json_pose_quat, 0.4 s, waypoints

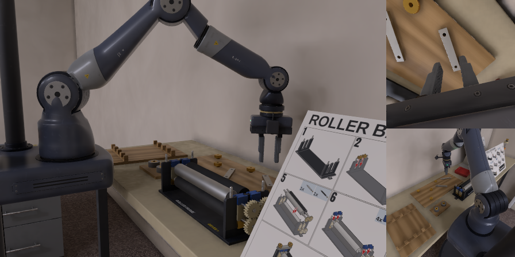R 568 -242 86, -1 0 -100, 83 -56 -1, 31. Base. Camera -94 -979 337, 48 86 -17, 87 -49 0
{"arm": {"position": [0.568, -0.242, 0.086], "rotation": [0.005, -0.882, -0.471, 0.006], "gripper": 0.031}, "base": [0.000, 0.000, 0.000]}

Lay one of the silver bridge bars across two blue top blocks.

{"arm": {"position": [0.567, -0.241, 0.024], "rotation": [0.001, -0.875, -0.483, 0.003]}}
